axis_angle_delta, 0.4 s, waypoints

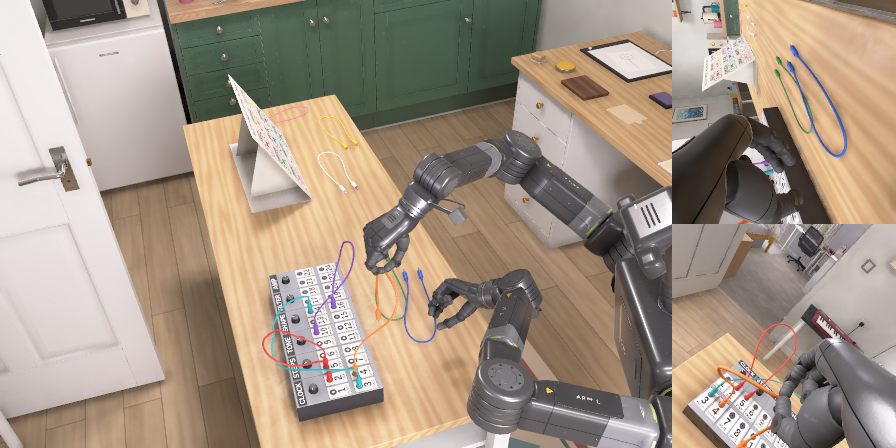R 590 -92 307, 14 9 -99, 82 55 16, 0, tips 18 40 107, 19 52 109, 6 45 63, -10 43 56, -22 42 51. L 470 -160 102, 69 25 -68, -33 95 2, 24, tips 15 -27 124, 23 -66 125, 6 -66 125, -10 -40 66, -21 -39 59. Base. Camera 535 861 1213, 11 -77 -63, -99 -9 -6

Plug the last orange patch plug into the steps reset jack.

right position: -4.7 -1.6 -5.0; rotation: -0.52 0.85 0.06 5.0; thumb: 0.3 2.2 -1.6; index: 0.5 -1.9 -1.7; middle: 0.0 -0.1 0.1; ring: 0.0 0.0 0.0; little: 0.0 0.0 0.0
left position: 0.5 -0.6 -0.6; rotation: -0.64 -0.66 -0.39 0.2; gripper: 2.5; thumb: -0.1 0.1 0.1; index: 0.0 0.0 0.0; middle: 0.0 -0.1 0.0; ring: 0.0 0.0 0.0; little: 0.1 0.0 -0.1
base: 0.0 0.0 0.0
